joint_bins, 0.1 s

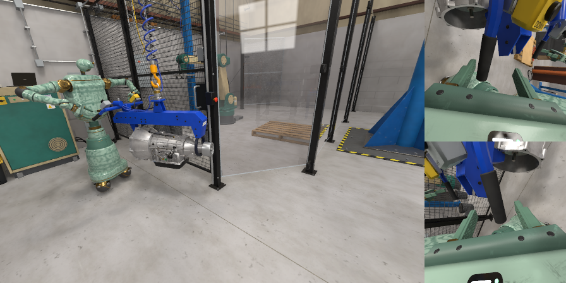R joints 24 87 -46 122 137 -37 -6, 375 -256 261, 29 76 -59, 37 -65 -66, 75. L joints 58 96 -77 129 135 -37 1, 357 280 292, 33 -70 -63, -29 -71 64, 75. Torso joints 365. Base. Camera 2052 -1380 538, -35 87 -34, 93 36 -5

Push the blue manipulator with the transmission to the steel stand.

128 128 128 128 129 128 127 175 127 127 124 126 137 130 116 175 128 128 128 128
